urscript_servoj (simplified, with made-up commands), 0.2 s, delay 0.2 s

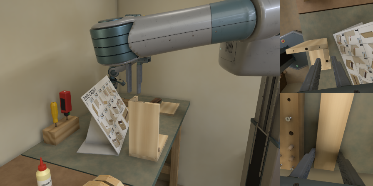R joints 69 43 -106 49 90 -42 -151, 731 -537 16, 25 -8 -97, 31 95 0, 59. L joints 79 16 -82 115 82 -98 -9, 480 -8 291, 0 0 -100, 96 -27 0, 30. Torso joints 867. Base. Camera 395 825 538, 7 -95 -30, -100 -7 0
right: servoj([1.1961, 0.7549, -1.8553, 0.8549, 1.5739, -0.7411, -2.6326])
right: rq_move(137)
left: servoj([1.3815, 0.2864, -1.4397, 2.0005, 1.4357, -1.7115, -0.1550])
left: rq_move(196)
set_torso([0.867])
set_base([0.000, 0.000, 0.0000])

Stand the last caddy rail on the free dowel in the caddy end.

right: servoj([1.2166, 0.7735, -1.8580, 0.8911, 1.5601, -0.7563, -2.6129])
right: rq_move(158)
left: servoj([1.3930, 0.2841, -1.4212, 2.0014, 1.4546, -1.7157, -0.1262])
set_base([0.000, 0.000, 0.0002])
